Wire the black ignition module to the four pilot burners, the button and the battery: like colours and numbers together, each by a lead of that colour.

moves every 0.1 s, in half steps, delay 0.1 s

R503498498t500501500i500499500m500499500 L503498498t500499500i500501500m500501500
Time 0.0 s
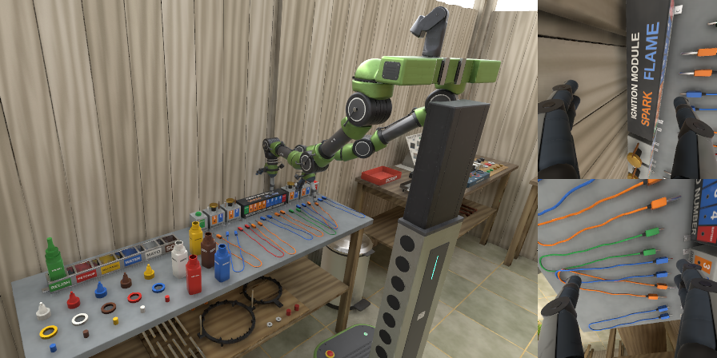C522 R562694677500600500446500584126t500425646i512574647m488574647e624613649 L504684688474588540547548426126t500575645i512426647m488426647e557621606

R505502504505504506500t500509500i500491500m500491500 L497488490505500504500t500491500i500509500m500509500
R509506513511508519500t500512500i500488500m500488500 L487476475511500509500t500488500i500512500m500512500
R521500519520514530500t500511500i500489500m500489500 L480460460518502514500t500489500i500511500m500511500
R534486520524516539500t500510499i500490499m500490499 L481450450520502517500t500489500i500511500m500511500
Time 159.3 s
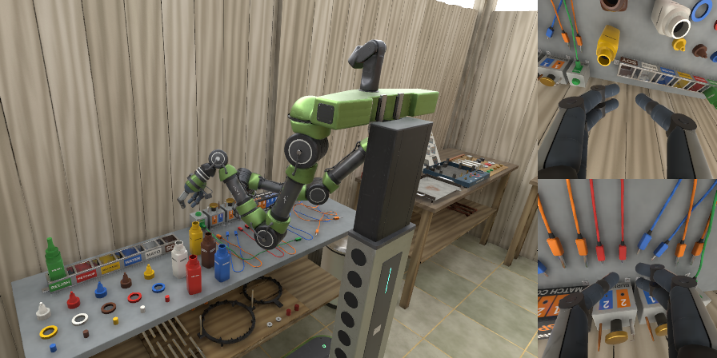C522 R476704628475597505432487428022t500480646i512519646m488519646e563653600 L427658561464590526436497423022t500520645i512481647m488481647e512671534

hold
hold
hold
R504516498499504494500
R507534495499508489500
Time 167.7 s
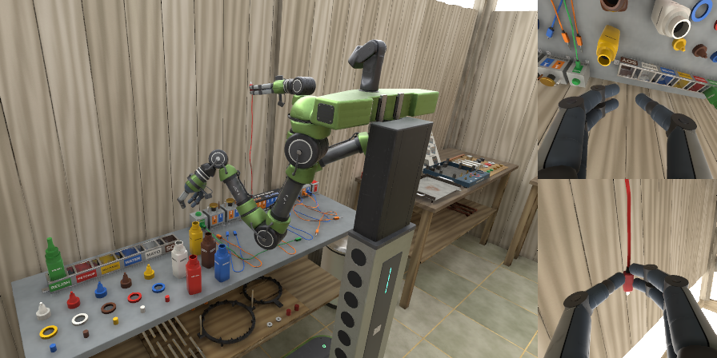C522 R487551632403517518482500402006t500489643i512511646m488513646e542627604 L427658561464590526436497423022t500520645i512481647m488481647e512671534

hold
R506498499
hold
hold
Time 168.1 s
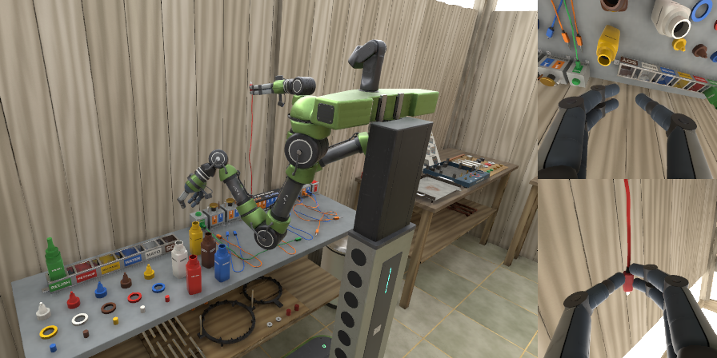C522 R487551632403517518482500402006t500489643i512511646m488513646e542627604 L427658561464590526436497423022t500520645i512481647m488481647e512671534

R506498499
B500495500
B500486500
R509498502 B500475500
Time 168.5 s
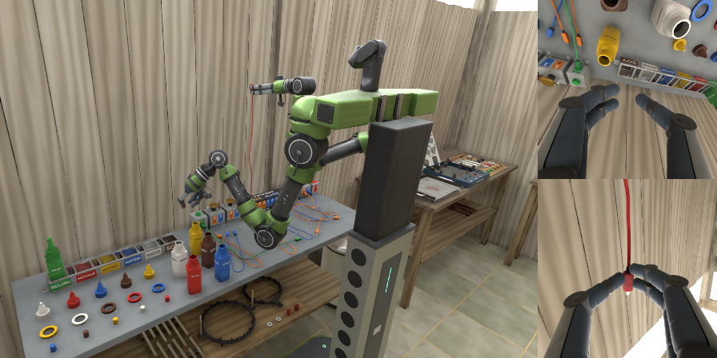C522 R487551633403518518482500402006t500489643i512511646m488513646e544627606 L428658562465590526436497423022t500520645i512481647m488481647e514671535

B500465500
B500455500
B500447500
B500441499
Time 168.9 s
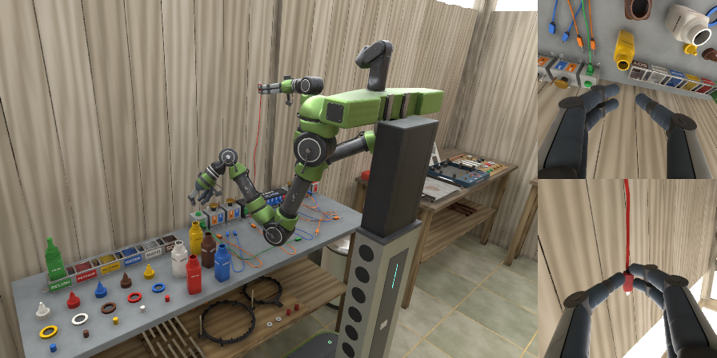C522 R500551643403517518482500402006t500489643i512511646m488513646e558627618 L440658572464590526436497423022t500520645i512481647m488481647e528671547

B501437499
B501433500
B500432500
B500432500
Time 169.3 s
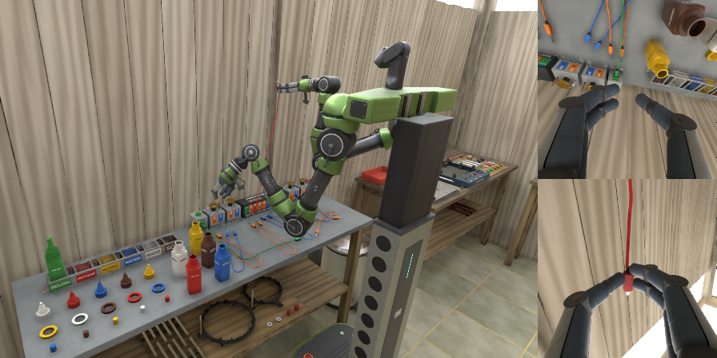C522 R521551661403517518482500402006t500489643i512511646m488513646e580627635 L462658590464590526436497423022t500520645i512481647m488481647e550671565

B500434499
B500437500
B500443500
B501450500
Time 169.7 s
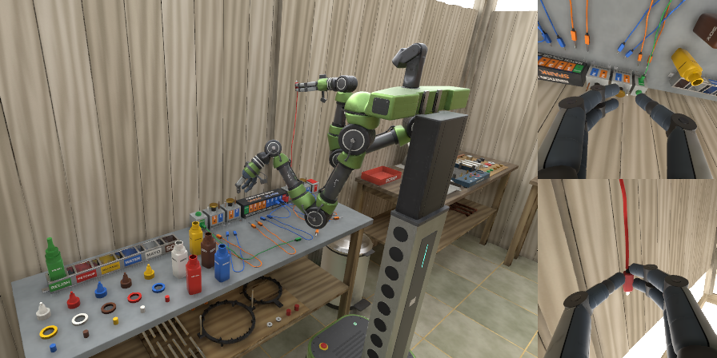C522 R544551679403517518482500402006t500489643i512511646m488513646e600627652 L484658608464590526436496423022t500520645i512481647m488481647e570671582

B500459499
B500468500
B500478500
B500489500
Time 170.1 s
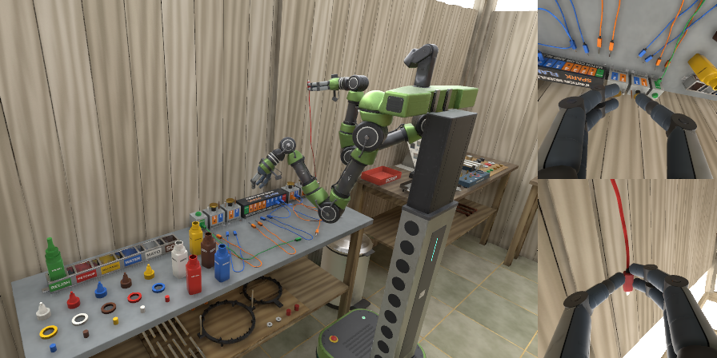C522 R557551690403517518482500402006t500489643i512511646m488513646e612627661 L497658619464590526436496423022t500520645i512481647m488481647e582671591

hold
hold
hold
hold
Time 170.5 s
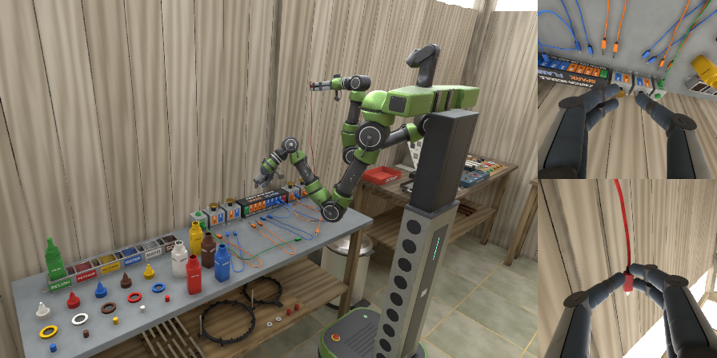C522 R557551690403517518482500402006t500489643i512511646m488513646e612627661 L497658619464590526436497423022t500520645i512481647m488481647e582671591

hold
hold
R512498489500488500500
R514498473500474500500
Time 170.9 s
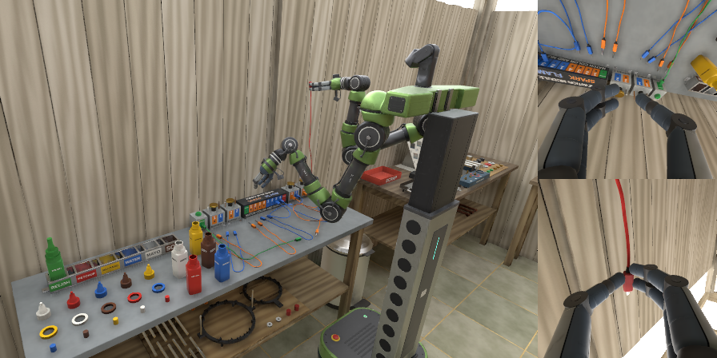C522 R558551690403517518482500402006t500489643i512511646m488513646e612627662 L498658619464590526436497423022t500520645i512481647m488481647e582671591

R520498462500462500500
R526498459500456500500
R528498459500454500500t500516492i500485493m500485494
R528498459500454500500t500519491i500483492m500483493
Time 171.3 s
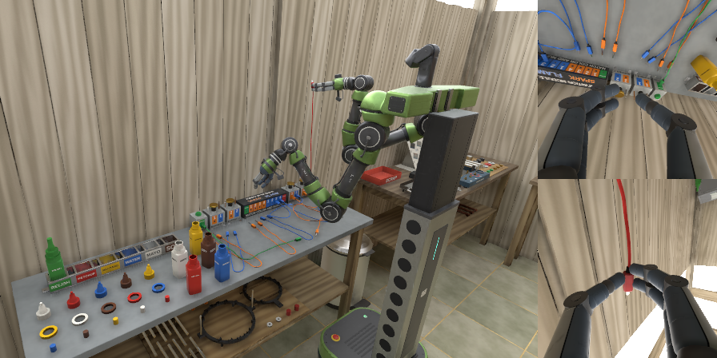C522 R560551683402517496504500400006t500489643i512511646m488513646e614627669 L497658619464590526436497423022t500520645i512481647m488481647e582671591

R527498460500454500500t500521489i500481491m500481492
R527498457500454500500t500522488i500480490m500481491
R525498456500454500500
R525498456499454502500
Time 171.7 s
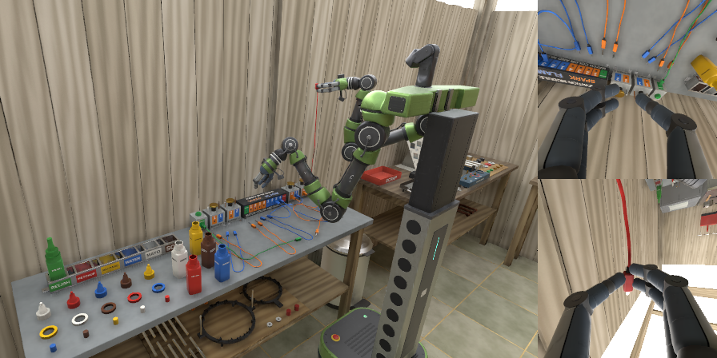C522 R564551675406517470531500405005t500489643i512511646m488513646e617627678 L497658619464590526436497423022t500520645i512481647m488481647e582671591

R525498456499454502500
R527500455500454500500
R529500451500454500500
R531500446500454500500
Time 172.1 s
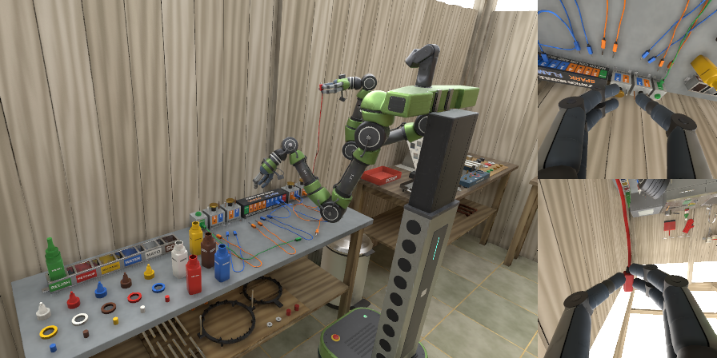C522 R568551667418517446555500417005t500489643i512511646m488513646e620627685 L497658619464590526436497423022t500520645i512481647m488481647e582671591

R535498441499454502500
R539498433500454500500t500520490i500482492m500482492
R542498429500458500500t500521489i500481491
R545498423502460501500t500520490i500482492
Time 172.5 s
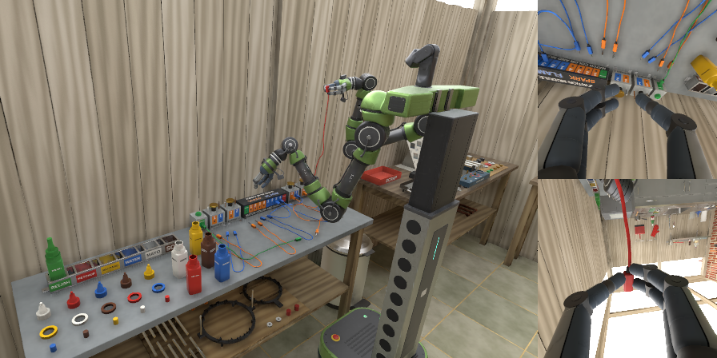C522 R574551656436517425576500435005t500489643i512511646m488513646e621627687 L497658619464590526436497423022t500520645i512481647m488481647e582671591

R546498421500464500500t500517492i500484493m500484494
R549498421500466500500t500515493i500486494m500487494
R550498419500466500500
R549498421499466502500
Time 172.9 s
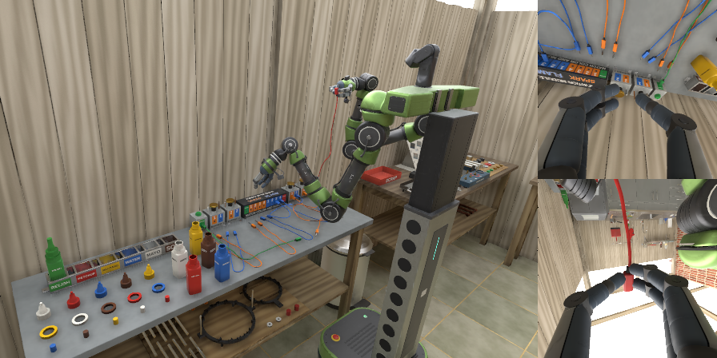C522 R582551642453517413588500453006t500489643i512511646m488513646e619627683 L497658619464590526436497423022t500520645i512481647m488481647e582671591

R538498438500466500500
R526500462500470500500
R514500483500480500500 L503498500
hold
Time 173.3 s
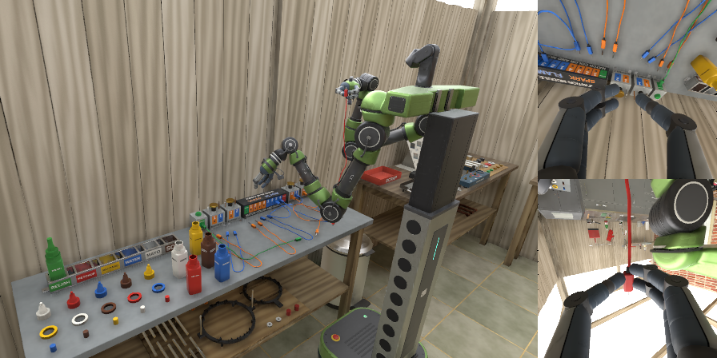C522 R588551631471517406596500471006t500489643i512511646m488513646e618627680 L497658619464590526436497423022t500520645i512481647m488481647e582671591

R506498499
hold
hold
hold
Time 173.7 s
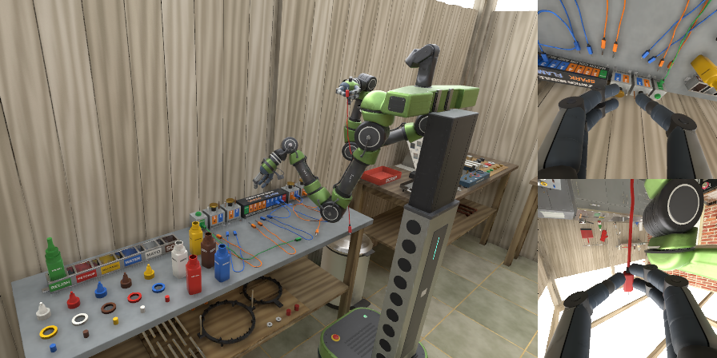C522 R589551631473517405596500473006t500489643i512511646m488513646e618627680 L497658619464590526436497423022t500520645i512481647m488481647e582671591

hold
hold
R503500500
hold
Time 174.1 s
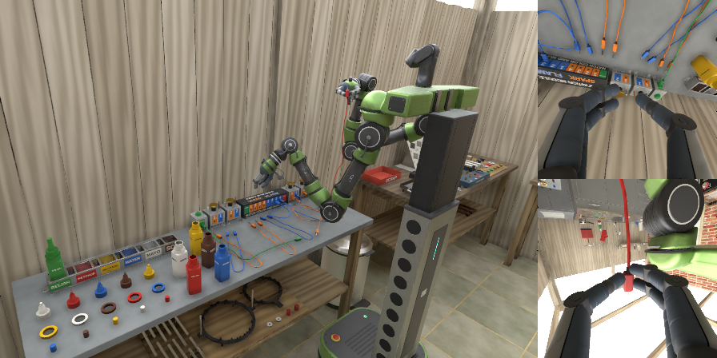C522 R588551631473517405596500473006t500489643i512511646m488513646e618627680 L497658619464590526436497423022t500520645i512481647m488481647e582671591

hold
R504498498
hold
hold
